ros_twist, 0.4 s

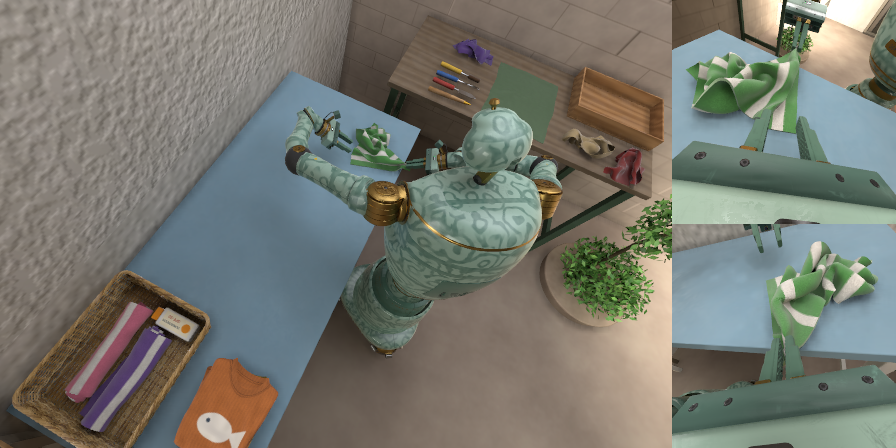R 444 -19 44, 23 83 -50, 96 -27 0, 6. L 518 241 78, -20 -83 -53, -97 23 0, 36. Base. Camera -332 506 1148, 41 -15 -90, -10 -99 12

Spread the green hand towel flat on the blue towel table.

right_twist: {linear: {x: 0.000, y: 0.000, z: 0.000}, angular: {x: 0.00, y: 0.00, z: 0.00}}
right_gripper: {position: 0.006}
left_twist: {linear: {x: -0.035, y: -0.048, z: -0.077}, angular: {x: -0.06, y: 0.02, z: 0.06}}
left_gripper: {position: 0.036}
cmd_vel: {linear: {x: 0.000, y: 0.000}, angular: {z: 0.000}}
